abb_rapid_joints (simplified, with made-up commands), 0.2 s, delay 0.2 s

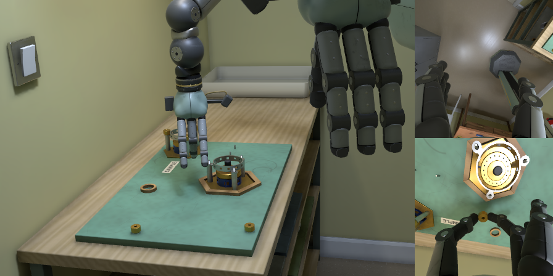R joints 94 51 -120 102 -64 -3 52, 495 -315 97, 0 -1 -100, 4 100 -1, 15, tips 0 -19 144, 23 89 140, 0 14 146, -23 85 142. L joints 0 130 4 126 -66 34 -135, 379 412 382, 0 0 -100, 0 -100 0, 126, tips 0 76 145, 23 -74 147, 0 -74 147, -23 -74 147. Torso joints 857. Base. Camera 543 924 540, -6 -95 -32, -99 9 -6
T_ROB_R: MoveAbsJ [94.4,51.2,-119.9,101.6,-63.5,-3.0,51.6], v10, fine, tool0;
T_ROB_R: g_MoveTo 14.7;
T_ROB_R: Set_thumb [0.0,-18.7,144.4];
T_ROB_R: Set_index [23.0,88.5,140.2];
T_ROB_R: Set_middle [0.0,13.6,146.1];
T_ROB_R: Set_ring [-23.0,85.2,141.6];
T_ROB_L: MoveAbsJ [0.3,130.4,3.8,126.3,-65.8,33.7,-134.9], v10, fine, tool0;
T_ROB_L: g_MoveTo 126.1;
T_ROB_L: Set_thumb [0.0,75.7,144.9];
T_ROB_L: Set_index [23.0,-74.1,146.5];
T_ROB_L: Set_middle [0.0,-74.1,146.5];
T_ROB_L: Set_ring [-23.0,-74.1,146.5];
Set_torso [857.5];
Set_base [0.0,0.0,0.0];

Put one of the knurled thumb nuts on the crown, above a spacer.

T_ROB_R: MoveAbsJ [93.9,52.7,-119.0,108.4,-65.1,-5.5,57.1], v150, fine, tool0;
T_ROB_R: g_MoveTo 0.3;
T_ROB_R: Set_thumb [0.0,-11.0,141.5];
T_ROB_R: Set_index [23.0,86.8,141.4];
T_ROB_R: Set_middle [0.0,1.6,141.2];
T_ROB_R: Set_ring [-23.0,80.3,144.4];
T_ROB_L: MoveAbsJ [0.0,130.5,3.9,126.2,-65.7,33.7,-134.9], v10, fine, tool0;
Set_base [0.0,0.1,0.0];
